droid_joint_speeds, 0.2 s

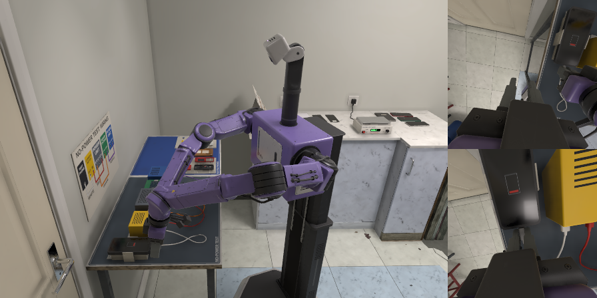R joints 93 -11 50 46 -47 -74 93, 606 27 51, 16 -8 -98, -33 -94 2, 11. L joints 114 26 48 78 -46 -67 39, 619 169 155, 17 -6 -98, -33 -94 0, 27. Torso joints 810. Base. Camera 675 987 944, -30 -83 -46, -94 34 0

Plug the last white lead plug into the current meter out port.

[0.01, 0.00, 0.00, 0.01, 0.00, 0.00, 0.00, 1.00, 0.00, 0.00, 0.00, 0.00, 0.00, 0.00, 0.00, 0.72, 0.000, 0.000, 0.000, 0.00]
